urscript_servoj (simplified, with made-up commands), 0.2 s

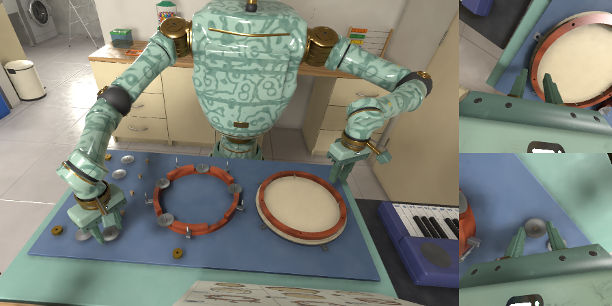R joints 72 30 -52 54 94 -112 -5, 630 -325 37, 0 0 -100, 84 -54 0, 41. L joints 76 65 -73 120 113 -110 115, 430 296 97, 0 1 -100, 42 -91 0, 32. Torso joints 255. Base. Camera 991 -29 603, -78 -1 -62, -5 100 5
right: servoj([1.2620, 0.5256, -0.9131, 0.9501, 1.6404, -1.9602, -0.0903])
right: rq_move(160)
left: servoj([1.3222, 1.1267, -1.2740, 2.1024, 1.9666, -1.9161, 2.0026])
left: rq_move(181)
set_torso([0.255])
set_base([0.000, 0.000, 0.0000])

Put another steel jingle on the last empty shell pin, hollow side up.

right: servoj([1.2885, 0.5474, -0.9105, 1.0084, 1.7010, -2.0399, -0.0179])
right: rq_move(183)
left: servoj([1.3222, 1.1278, -1.2737, 2.1036, 1.9665, -1.9157, 2.0025])
